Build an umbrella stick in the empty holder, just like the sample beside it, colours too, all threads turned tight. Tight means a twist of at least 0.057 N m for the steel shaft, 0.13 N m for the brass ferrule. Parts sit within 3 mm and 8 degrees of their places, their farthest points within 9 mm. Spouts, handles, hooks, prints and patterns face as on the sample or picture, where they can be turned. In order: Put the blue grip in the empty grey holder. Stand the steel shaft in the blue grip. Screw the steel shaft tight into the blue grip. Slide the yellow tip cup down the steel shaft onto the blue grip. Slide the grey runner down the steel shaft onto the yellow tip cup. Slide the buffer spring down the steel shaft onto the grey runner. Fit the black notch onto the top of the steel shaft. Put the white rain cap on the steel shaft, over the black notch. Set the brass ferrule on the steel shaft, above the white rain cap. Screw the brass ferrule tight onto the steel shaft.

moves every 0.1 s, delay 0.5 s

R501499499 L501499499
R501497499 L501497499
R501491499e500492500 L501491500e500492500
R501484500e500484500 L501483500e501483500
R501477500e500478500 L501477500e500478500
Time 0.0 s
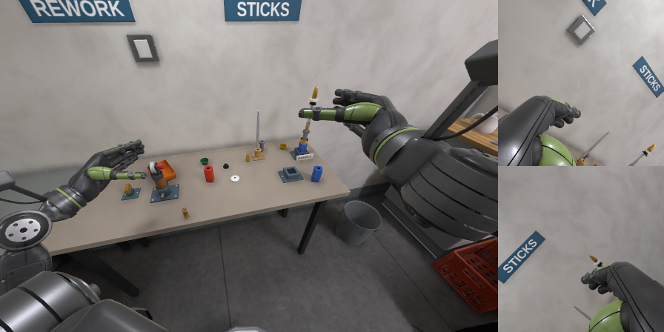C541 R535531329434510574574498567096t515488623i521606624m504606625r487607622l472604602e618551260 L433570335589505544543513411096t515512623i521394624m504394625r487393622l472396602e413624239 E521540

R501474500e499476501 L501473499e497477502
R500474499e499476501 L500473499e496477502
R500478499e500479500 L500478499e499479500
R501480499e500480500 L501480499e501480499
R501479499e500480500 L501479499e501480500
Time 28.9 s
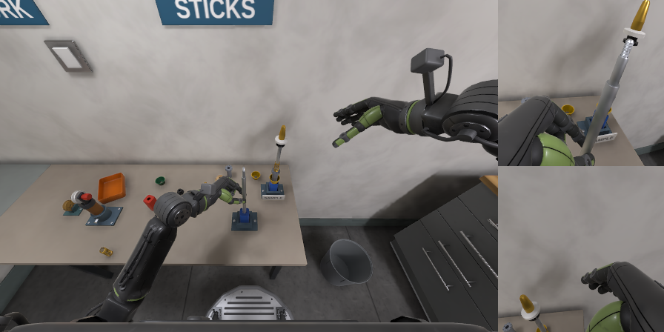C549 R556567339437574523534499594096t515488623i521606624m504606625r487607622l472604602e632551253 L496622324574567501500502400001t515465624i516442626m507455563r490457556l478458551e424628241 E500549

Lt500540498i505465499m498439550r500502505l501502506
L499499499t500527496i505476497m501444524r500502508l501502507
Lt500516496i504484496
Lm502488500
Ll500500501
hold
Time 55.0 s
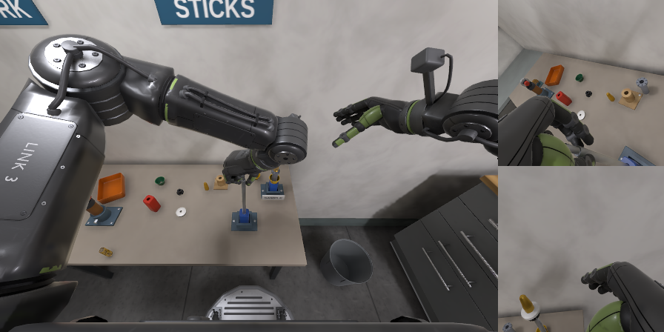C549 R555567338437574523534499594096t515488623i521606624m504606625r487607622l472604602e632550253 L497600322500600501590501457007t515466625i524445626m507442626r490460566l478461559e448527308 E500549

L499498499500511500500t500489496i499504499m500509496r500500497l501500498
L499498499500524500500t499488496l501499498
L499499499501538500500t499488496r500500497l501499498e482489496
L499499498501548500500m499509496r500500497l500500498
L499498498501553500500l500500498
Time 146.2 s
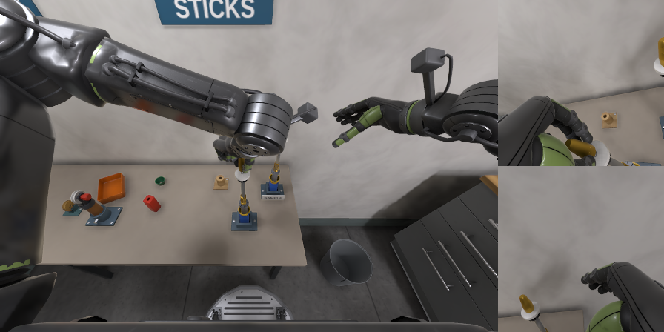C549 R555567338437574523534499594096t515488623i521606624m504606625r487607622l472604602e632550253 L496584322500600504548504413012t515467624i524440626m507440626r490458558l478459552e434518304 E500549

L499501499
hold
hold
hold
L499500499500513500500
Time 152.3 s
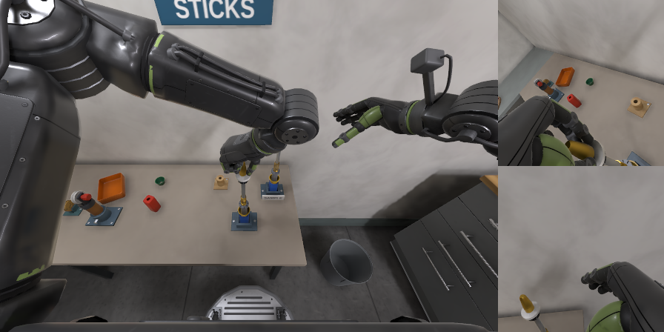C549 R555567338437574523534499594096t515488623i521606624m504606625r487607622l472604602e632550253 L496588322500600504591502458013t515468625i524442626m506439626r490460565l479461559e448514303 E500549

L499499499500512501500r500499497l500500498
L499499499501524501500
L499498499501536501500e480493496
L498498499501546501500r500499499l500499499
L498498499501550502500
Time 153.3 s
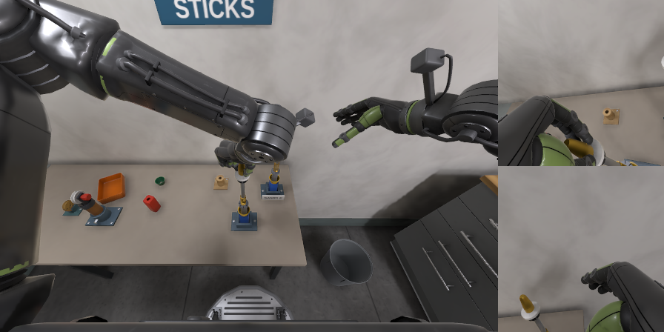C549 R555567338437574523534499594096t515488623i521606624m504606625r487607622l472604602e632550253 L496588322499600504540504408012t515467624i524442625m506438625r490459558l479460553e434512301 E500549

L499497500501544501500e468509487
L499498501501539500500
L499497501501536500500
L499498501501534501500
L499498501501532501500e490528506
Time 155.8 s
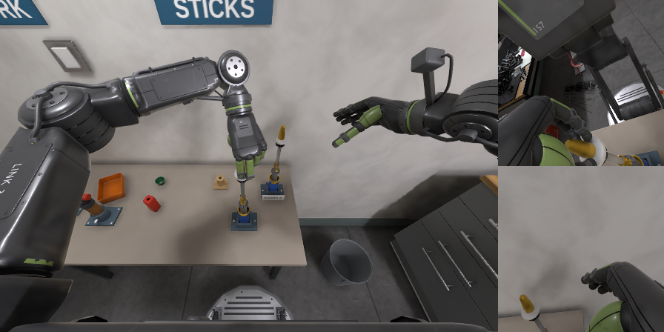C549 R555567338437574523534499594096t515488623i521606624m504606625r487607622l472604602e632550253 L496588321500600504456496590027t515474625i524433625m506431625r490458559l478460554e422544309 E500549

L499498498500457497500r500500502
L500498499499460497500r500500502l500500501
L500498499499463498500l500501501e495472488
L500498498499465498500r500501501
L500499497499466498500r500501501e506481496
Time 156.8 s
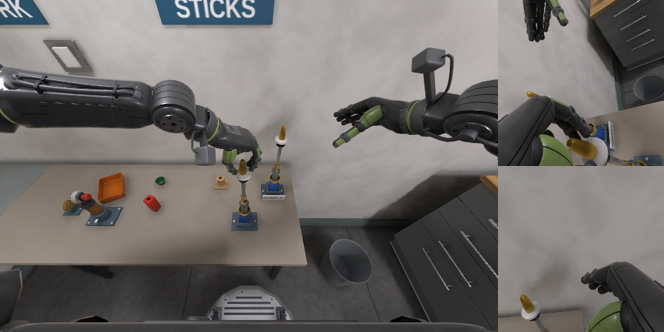C549 R556567338437574523534499594096t515488623i521606624m504606625r487607622l472604602e632550253 L497588322500600504414502449028t515475625i524432625m506431625r490459565l478461559e401525293 E500549

L501499498499449499500
L500500498500449499500e552488512
L499500499499448499500t500498500i500501500m500501500
L498500499499448498500t500494500i500505500m500505500e546498507
L498500498499449498500
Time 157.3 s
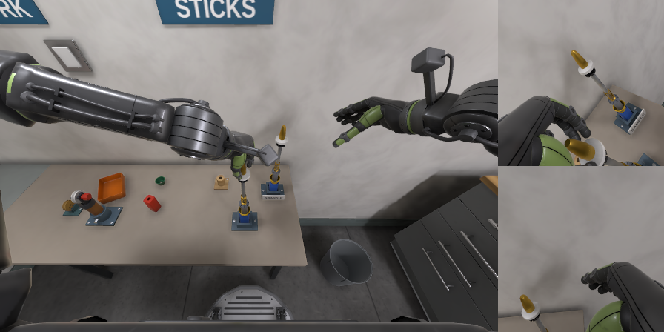C549 R556567338437574523534499594096t515488623i521606624m504606625r487607622l472604602e632550253 L497588322500600503479503402028t515475625i524432625m506431625r490460566l479461560e416520299 E500549

L498500498499454499500t500495500i500505500m500505500e535496500
L499499498499463499500t500495500i499505500m500505500e529489495
L500498499500477499500t500495500i500505500m500505500e519490495
L500499499500490499500t500495500i500505500m500505500
Lt500498499i500501500m500501499
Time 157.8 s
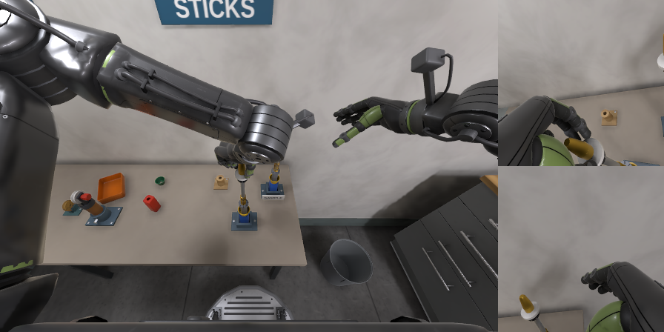C549 R555567338437574523534499594096t515488623i521606624m504606625r487607622l472604602e632550253 L496588322500600505561504421022t515472625i524434625m506434625r490460566l479461560e436517304 E500549

Lt501493498i499502499m500503498r500500499l500500499
Lt501491497i499502499m500504498r500500497l500500497
L499499499i499503499l501500497
Lr500500497
L499499498500505500500i499504499r500500497l501499498
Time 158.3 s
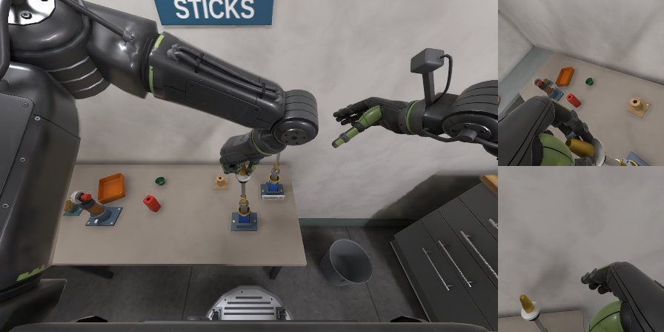C549 R555567338437574523534499594096t515488623i521606624m504606625r487607622l472604602e632550253 L496588322500600505591502458013t515468625i524441626m506439626r490460566l479461560e448514303 E500549

L499499499500517501500l500500498
L499499499500530501500r500500497l500500498
L498499498501541501500r500499497l500500498e476494496
L498498498501548501500
L498498499501550502500
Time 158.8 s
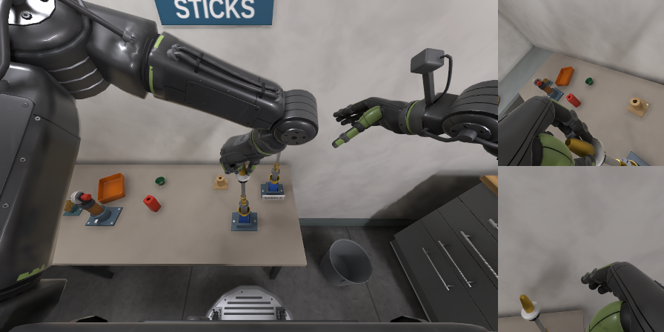C549 R555567338437574523534499594096t515488623i521606624m504606625r487607622l472604602e632550253 L496588322500600504589502455012t515467624i524440625m506438626r490460562l479461557e448514303 E500549

L499498499501550502500r500499499l500499498e456504493
L499498499501550502500
L498498499501550501500e450512488
L498498500501550501500t500492498r500499499
L498498500501548501500
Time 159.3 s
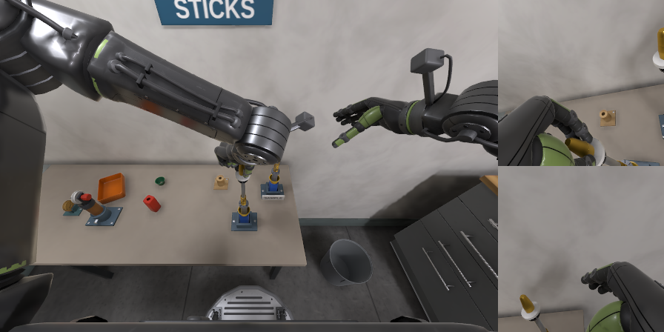C549 R555567338437574523534499594096t515488623i521606624m504606625r487607622l472604602e632550253 L496588322500600504533504406012t515467624i524440626m506439626r490459559l479460554e433512301 E500549

L499498500501541501500e473507488
L499497500501535500500
L499497500501533500500
L499498501501533501500
L499498501501532501500e491531508
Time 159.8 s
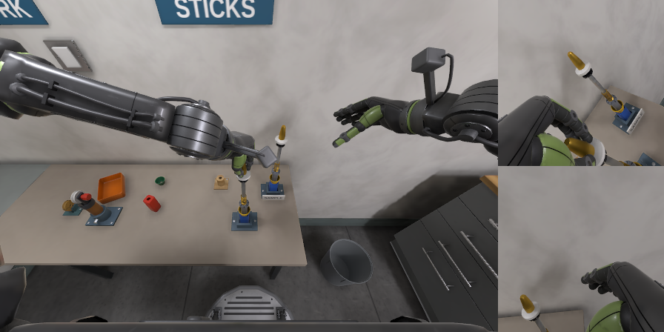C549 R556567338437574523534499594096t515488623i521606624m504606625r487607622l472604602e632550253 L497588321499600504450503414012t515467625i524440626m506438626r490458558l478459552e412517296 E500549

L498499500501533501500e493546513
L497501500501538502500t499494498i500503499e500552516
L497501499501543502500r500500501l501500501
L499500498501547502500
L500500498501549502500t500493498
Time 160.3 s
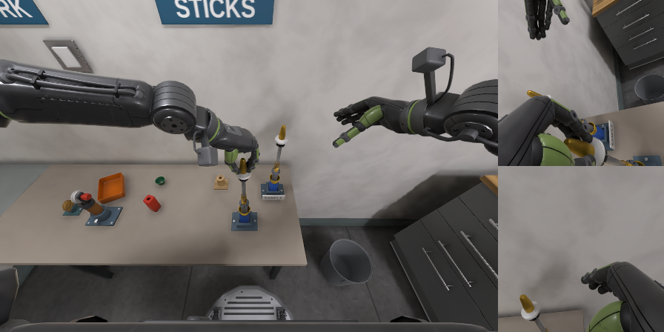C549 R556567338437574523534499594096t515488623i521606624m504606625r487607622l472604602e632550253 L497588322499600504407501464012t515467625i523440626m506438626r490458557l478459552e402523292 E500549

L500500498501551502500t500492498
L500500498501551502500i499503499e543504519
L500500498501551502500r500500499e545496516
L499500499501550502500t500493498e546493513
L499500499501543502500t500497500i500501500m500501500
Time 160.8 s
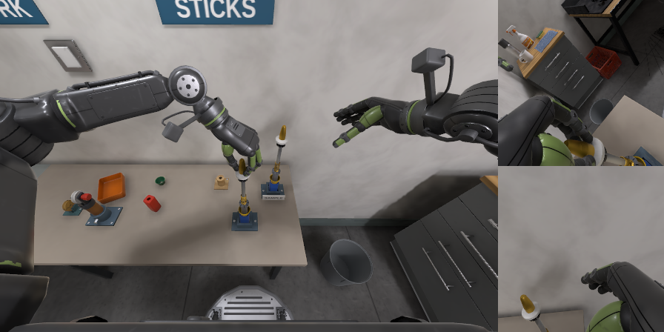C549 R556567338437574523534499594096t515488623i521606624m504606625r487607622l472604602e632550253 L497588322500600504413498549012t515467624i524441625m506439626r490458558l479459553e409546303 E500549

L499500498502532502500t500501500i500499500m500499500r500500501e529491505
L498500499502508501500t500503500i500497500m500497500e507487500
L498500500501482500500t500505500i500495500m500495500
L497500500500464499500t500507500i500492500m500492500r500500502l500501502
L498499500499454498500t500505500m500495500r500500503l500502503
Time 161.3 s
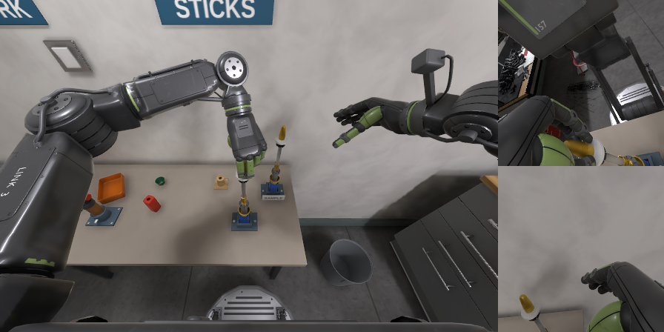C549 R556567338437574523534499594096t515488623i521606624m504606625r487607622l472604602e632550252 L497588321501600503486497599013t515468625i524441625m506439626r490458558l479459553e430546311 E500549

L498498499499451498500r499499504l501502503e458498486
L499498499500450498500i500499500r499500503l500502503
L500497499500449498500l500500502
L499498499500450497500r500500502l500500502e465486479
L499498499500453497500r500500502
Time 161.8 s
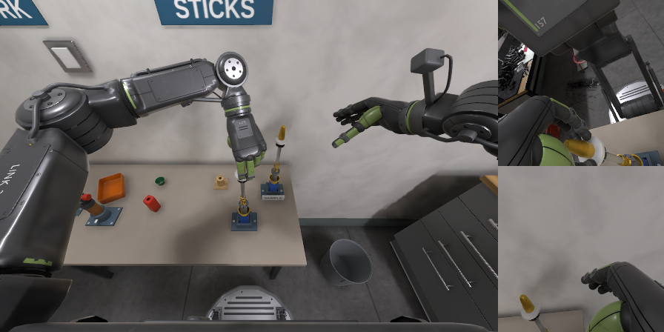C549 R555567338437574523534499594096t515488623i521606624m504606625r487607622l472604602e632550253 L496588322500600504453496588027t515474625i524433625m506431626r490458560l479460555e422544308 E500549

L499498499500458497500m500501500l500500502
L500498498500461498500r500501501e490473486
L500498498499464498500l500499501
L500498498499466498500
L500499498499466498500r500501501
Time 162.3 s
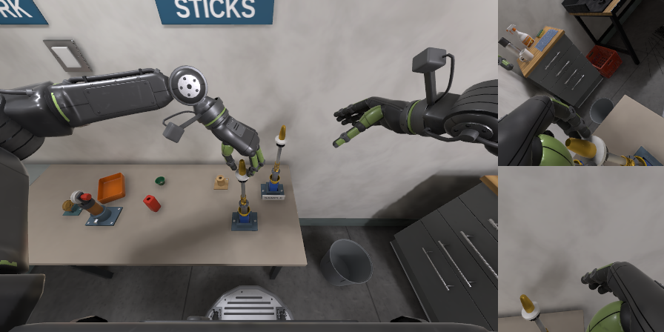C549 R556567338437574523534499594096t515488623i521606624m504606625r487607622l472604602e632550253 L497588322499600504401498514028t515475625i524432625m506431626r490458564l479462558e403537298 E500549

L500499498499464499500e511493504
L499499498499462499500
L500500499499458498500
L500499499500453498500
L500499499499450498500e546482514
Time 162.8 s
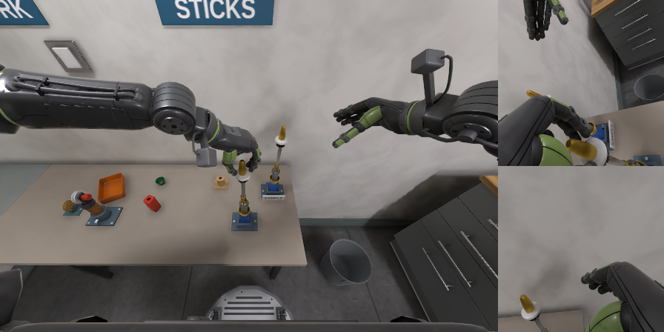C549 R556567338437574523534499594096t515488623i521606624m504606625r487607622l472604602e632551253 L497588322500600504415502448028t515475625i524432625m506432626r490459566l478461560e401525293 E500549

L500499499499449498500
L500500499499449499500
L499500498499449499500t500496500i500502500m500503500e551495510
L499500498499449499500t500494500i500505500m500506500
L498500499499449499500t500494500
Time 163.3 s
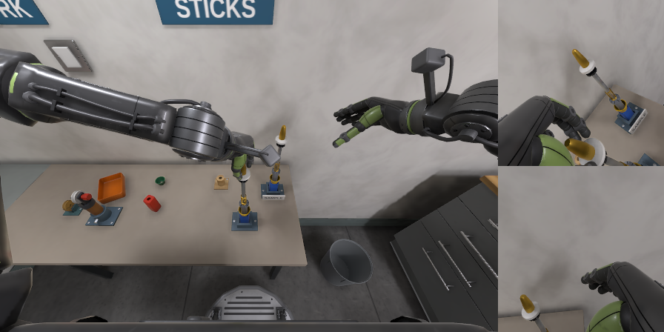C549 R556567338437574523534499594096t515488623i521606624m504606625r487607622l472604602e632550253 L497588322500600504481504402028t515475625i524432625m506432626r490460566l478461560e417519299 E500549

L499500498498455498500t500494500i500505500m500506500e533496500
L499500498499464498500t500495500i500505500m500506500e526490495
L499499499500478499500t500494500i500505500m500501500
Lt500500499i500505500m500500499
Lt501496498i500501499m500504498
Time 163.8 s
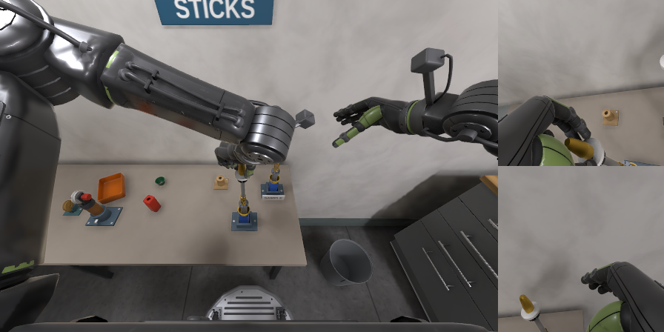C549 R555567338437574523534499594096t515488623i521606624m504606625r487607622l472604602e632550253 L496588322500600505570504428019t515470625i524436625m506437626r490460566l478461560e441518305 E500549

L499499499500500500500t501492498i499503499m500507498r500500498l501500498
Li499501499m500505499r500500497
Li499502499m500503499l501500497
Lt501493498r500500497
L499499499500504500500i500503499r500500497l500500498
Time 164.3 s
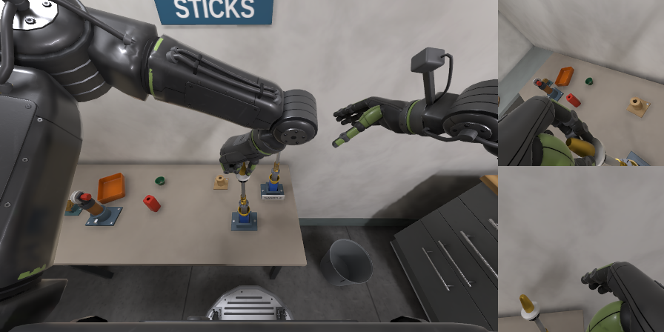C549 R555567338437574523534499594096t515488623i521606624m504606625r487607622l472604602e632550253 L496588322500600504590502457013t515468625i524440626m506439625r490460566l478461560e448515303 E500549

L498499499500516500500m499504498l500499498
L498499499501528501500
L499499498501540501500r500499498l500499499
L499498498501548501500e468495495
L498498499501550502500t499493498i499504499l500500499
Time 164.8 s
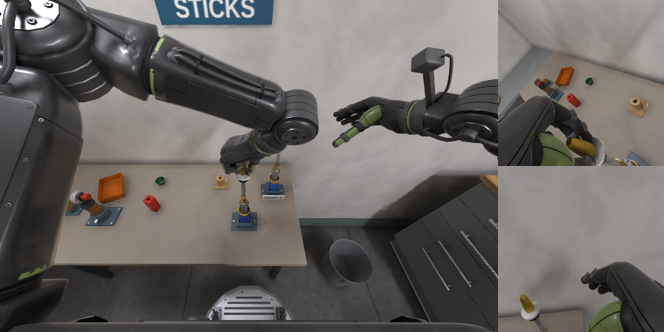C549 R555567338437574523534499594096t515488623i521606624m504606625r487607622l472604602e632550253 L496588322500600504590502456012t515467625i524439625m507440626r490460562l479461556e448515303 E500549

L498498499501550502500m500504499r500499499
L499498499501550501500t499492498r500499499l500500499e452508491
L499498499501550501500i499504499m500505498r500499498l500499499
L498498499501550502500
L498498500501548502500l501500499e459515486
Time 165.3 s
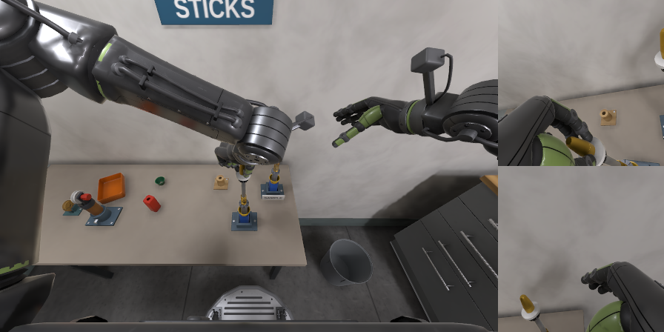C549 R555567338437574523534499594096t515488623i521606624m504606625r487607622l472604602e632550253 L496588322500600504534504406012t516467625i524439625m506440625r490459560l478459554e433513301 E500549

L499498500501543501500e471506486
L499497500501538500500
L499497501501535500500
L499498501501534500500
L499499500501532501500e492526506
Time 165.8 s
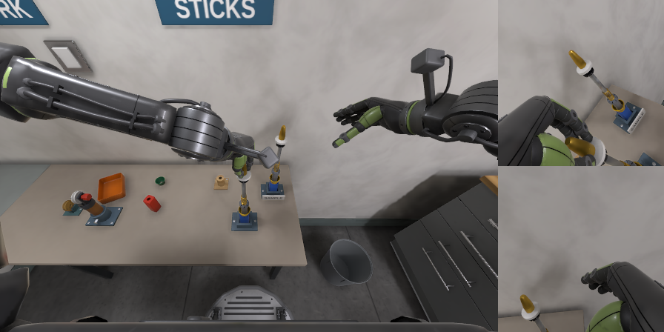C549 R556567338437574523534499594096t515488623i521606624m504606625r487607622l472604602e632550253 L497589321499600504444502417011t515467625i524440625m506440626r490458558l478459553e408520295 E500549

L498499500501533501500
L498500500501537502500
L498499499501540502500
L499499498501544502500
L500500498501548502500e529517520
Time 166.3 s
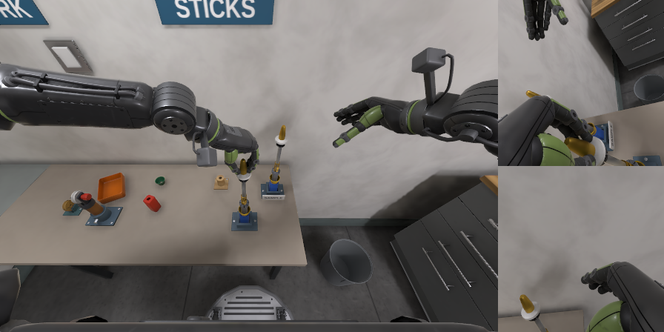C549 R556567338437574523534499594096t515488623i521606624m504606625r487607622l472604602e632550253 L497588322500600504404501470011t515467625i524440625m506440626r490458558l479459553e400528294 E500549

L500500498501550502500
L500500498501551502500
L499500498501551502500e544505517
L499500498501550502500t499493498m500504498
L499500498501544502500t499497499i500501499m500502499e541497510
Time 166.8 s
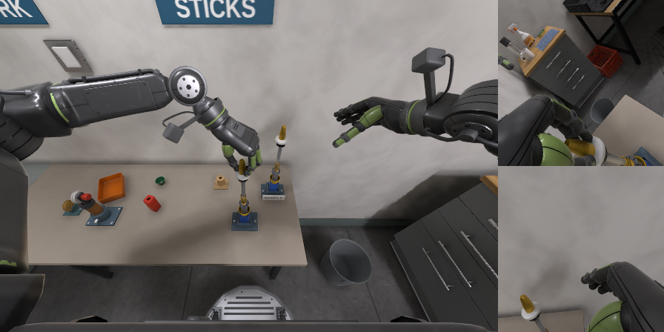C549 R556567338437574523534499594096t515488623i521606624m504606625r487607622l472604602e632550253 L497588322499600504412498548011t515467625i524440625m506441626r490458558l479459553e409541302 E500549

L499500499501534502500t500501500i500499500m500499500
L498500499501510502500t500503500i500497500m500497500
L498500499501485500500t500504500i500495500m500495500
L497500500500466499500t500508499i500491500m500490500r500501502l500501502e472499494
L497499500500454498500t500506499i500494500m500492500r500503503
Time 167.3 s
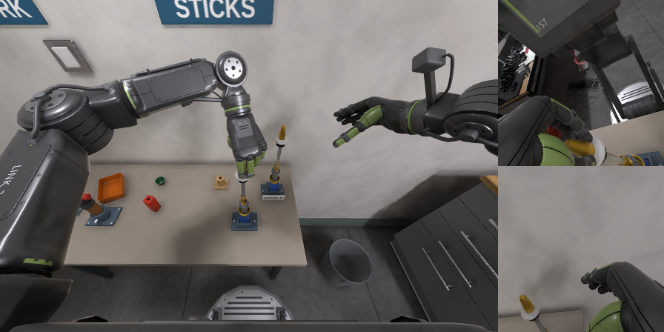C549 R556567338437574523534499594096t515488623i521606624m504606625r487607622l472604602e632550252 L497588321501600503485497599012t515467625i524440625m506441625r490458558l479459553e430544310 E500549

L498498500500450498500t500503500i500497500m501495500r500502506l500501505
L499498499500449498500m501500500e458494483
L500498499500449497500l500501504
L500498499500450497500m500501500r500500502l500500502
L499498499500453497500r500500502e473480480
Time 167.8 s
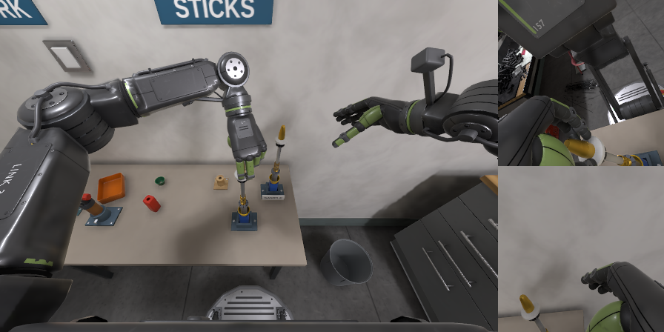C549 R555567338437574523534499594096t515488623i521606624m504606625r487607622l472604602e632550253 L496588322499600504455496589027t515474624i524431625m506432625r490459559l478460554e422544308 E500549

L499498499500457497500l501500501e482469481
L500497498499461497500
L500497498499465498500
L500499498499467498500e505469490
L500499498499468498500e508475494
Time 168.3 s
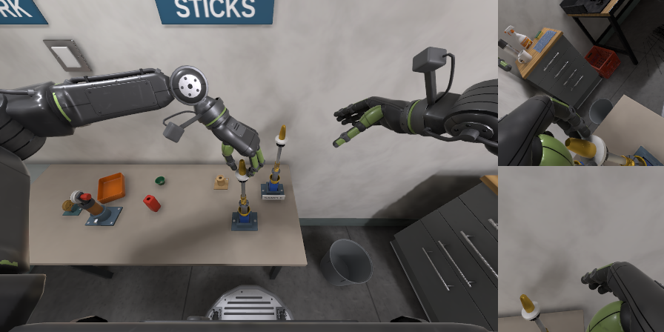C549 R556566338437574523534499594096t515488623i521606624m504606625r487607622l472604602e632550253 L497588322499600505401498515028t515475625i524431625m507432625r490460565l478461559e403537298 E500549

L500499497499466499500e507497504
L499500498499464499500e508514512
L499500500499460498500
L499499500499455498500
L500499499499451499500
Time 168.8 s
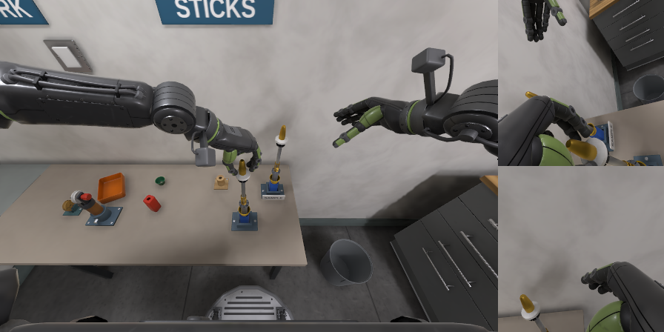C549 R556567338437574523534499594096t515488623i521606624m504606625r487607622l472604602e632550253 L496588322500600504413502450028t515475625i524431625m506432625r490460566l479461560e402521292 E500549

L501500498499449499500
L501500498500449499500
L500500499499449499500e551493511
L499500499499448498500t500494500i500504500m500505500e549489505
L498499499499448498500
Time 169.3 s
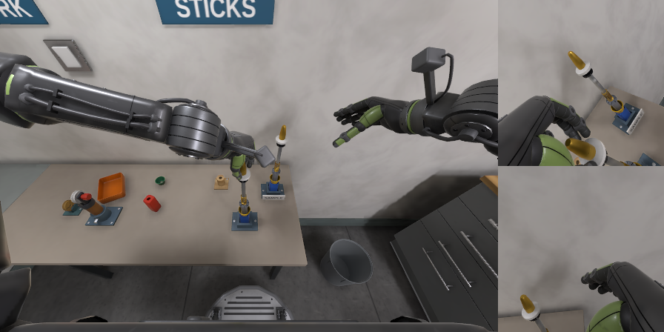C549 R556566338437574523534499594096t515488623i521606624m504606625r487607622l472604602e632550253 L496588322500600503466503406028t515475625i524431625m506432625r490460566l479461560e410522297 E500549

L498499498499453499500t500494500i500504500m500505500e537496500
L499500498499461499500t500494500i500505500m500505500e530492496
L500499499500473499500t500495500m500505500
L499499499t500499499i500505500m500505500
L498499499500497500500i500505500m500500499
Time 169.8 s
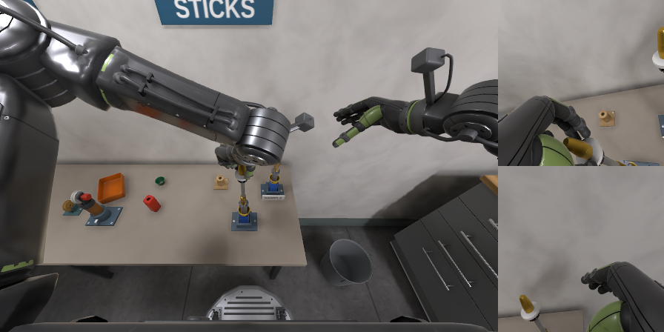C549 R556567338437574523534499594096t515488623i521606624m504606625r487607622l472604602e632551253 L496589322500600504558503419023t515472625i524433625m506434625r490460566l479461560e436518304 E500549

Lt500500499i500505500
Lt500494499i499500500m500502499
L499499499500510500500t501489498i499502499m500505499r500499499l500500499
L500499498500528501500t501487497i499503498m499506499r500500497l500500497
L499499498500542501500t501487496i499506498m499507498l501500497e477493496
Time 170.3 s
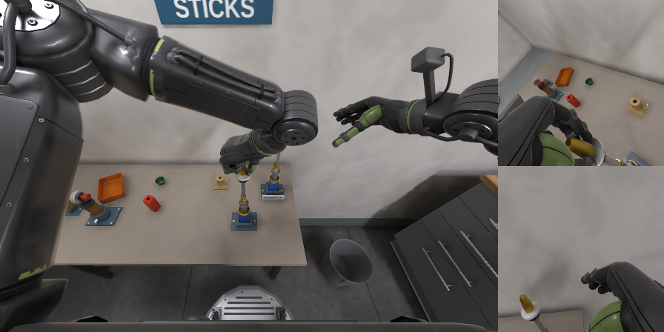C549 R555566338437574523534499594096t515488623i521606624m504606625r487607622l472604602e632550253 L496588322499600504590502457014t515469625i524439625m507439626r490460566l479461560e448515303 E500549

L498499499501547501500t500486495i499507497m499508497r500500497
L498499499501547501500t500485495i499508497r500500497l501499497
L499498499501547501500t499485495
L499498499501547501500r500500497e456504492
L499498499501547502500t497482494i498509497m500508496r500500497l500500498
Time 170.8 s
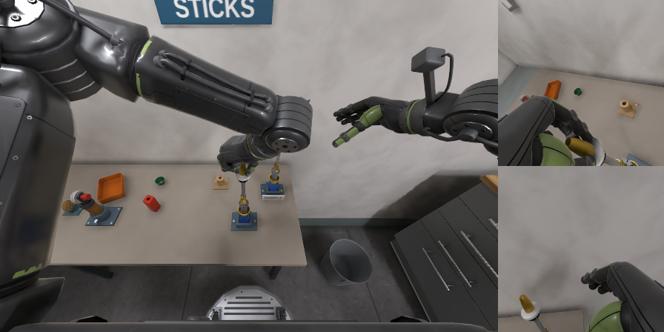C549 R555567338437574523534499594096t515488623i521606624m504606625r487607622l472604602e632550253 L496588322499600504570503428011t516466625i524440625m506441625r490460563l479461557e442514303 E500549

L499497499501538501500t497480493i498510497m500509496l500500498
L499498499501519500500t497480492i498510496r500499498l500500498
L499498499i498511496m500510495l500499498
Lt496481492r499499499
L500498499500500500500r499499499
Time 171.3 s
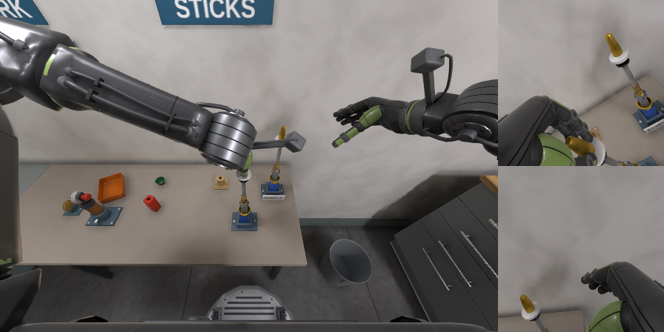C549 R556567338437574523534499594096t515488623i521606624m504606625r487607622l472604602e632550253 L497589322499600504487504401010t518466624i524440625m505441625r491460559l479460554e420516299 E500549

L499498499
hold
Lt495481493r500499499l500499500
hold
hold
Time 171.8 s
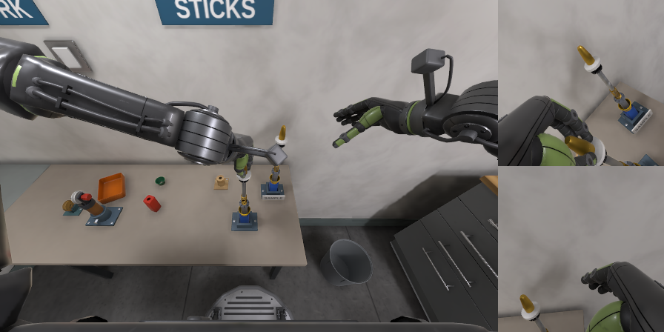C549 R556567338437574523534499594096t515488623i521606624m504606625r487607622l472604602e632550253 L497589322500600504471504404009t518465624i524440625m505441625r490459557l479459551e415518298 E500549

L499498499500520501500t494481493r500499499e483505493
L499498499501539501500
L497498499501542501500e470509487
L497497499501538500500t493481492e482502489
L499497500501535500500
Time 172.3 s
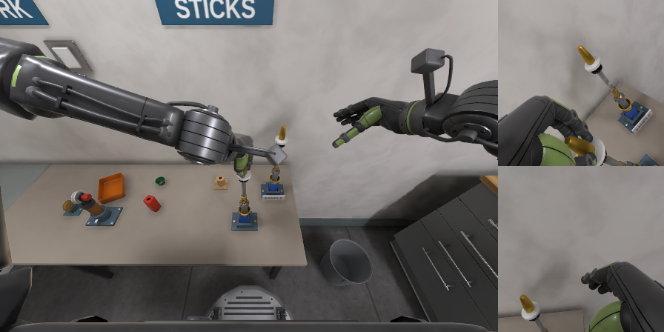C549 R556567338437574523534499594096t515488623i521606624m504606625r487607622l472604602e632550253 L497589322500600504471504404009t518465624i524440625m505441625r490458556l478458551e415518298 E500549

L501497500502534501500
L501497500502533501500t490481492e491529507
L499498500501535501500e493547513
L497499499501539502500e502555517
L497499498501538502500
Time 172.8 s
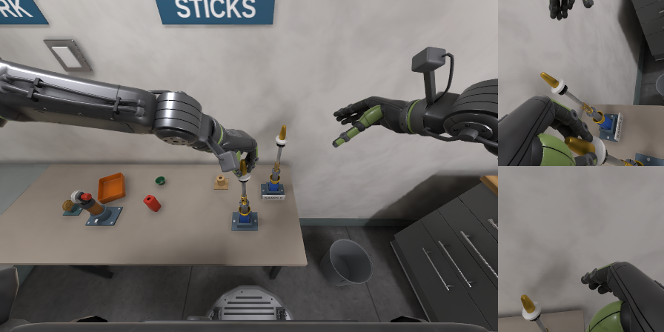C549 R556566338437574523534499594096t515488623i521606624m504606625r487607622l472604602e633550253 L496589322499600503416501446009t519465624i524440625m505443625r490457556l478458551e403521292 E500549

L499499498500523500500t490481493i497514495m501505497
hold
hold
Lt498484494i497515495m500503498
Lt510484494i498512496m500505498
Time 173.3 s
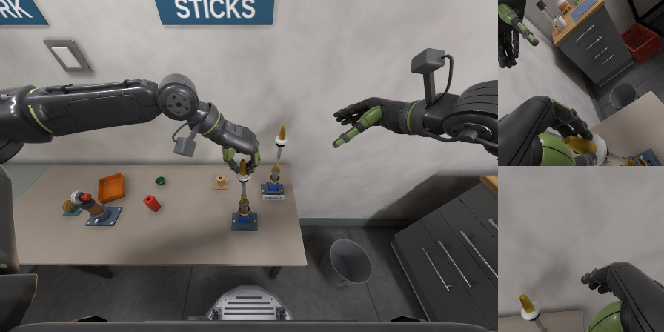C549 R556567338437574523534499594096t515488623i521606624m504606625r487607622l472604602e632550252 L497588322499600504400499509008t517465624i525438626m505445624r490457556l478458551e402542298 E500549

Lt511489497i499508498m500503500
Lt510492498i499506498m500502500
Lt506499500i499500500m500498500r500501502l500501501
Lt502511502i501490502m500492501r500501503l501503503
Lt502517503i501487502m500488501r500502508l501502507
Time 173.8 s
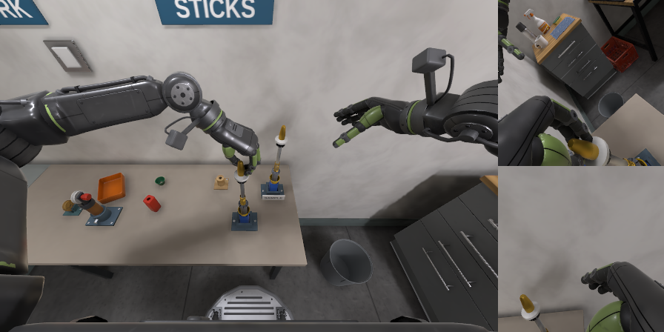C549 R556567338437574523534499594096t515488623i521606624m504606625r487607622l472604602e632550253 L497588322500600504401500516000t506459622i524441625m506447622r490457556l478458551e402543299 E500549

Lt500516502i501489501m500489501r500501505
Lt500510501l500500505
Lr500500502l500500502
Lr500500502
Lt500500501i500501500m500501500r500500502l500500501
